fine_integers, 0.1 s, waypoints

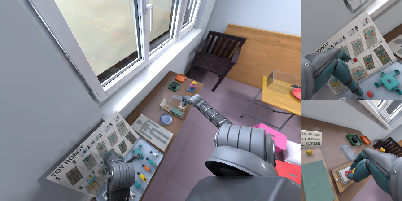R 254 -663 48, -1 1 -100, 58 -81 -1, 3, tips 15 33 124, 16 58 126, 7 45 65, -10 42 57. L 389 -17 179, 0 0 -100, -100 0 0, 96, tips 15 12 123, 21 -106 124, 4 -106 125, -13 -107 122. Base. Camera 202 -61 813, 34 -49 -80, -82 -57 0
25409,-66326,4816,-29811,-9582,126,299,1523,3336,12445,1607,5806,12579,664,4463,6468,-995,4217,5715,38876,-1697,17905,-22217,22211,8,9600,1504,1197,12309,2112,-10564,12424,396,-10618,12530,-1256,-10688,12155,0,0,0

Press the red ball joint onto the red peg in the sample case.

25409,-66326,4016,-29822,-9539,96,0,1594,4114,12247,1715,5029,12300,658,4460,6502,-993,4143,5871,38814,-1626,17933,-22223,22214,11,9600,1504,1195,12310,2112,-10563,12425,396,-10617,12531,-1257,-10688,12155,-6,0,0
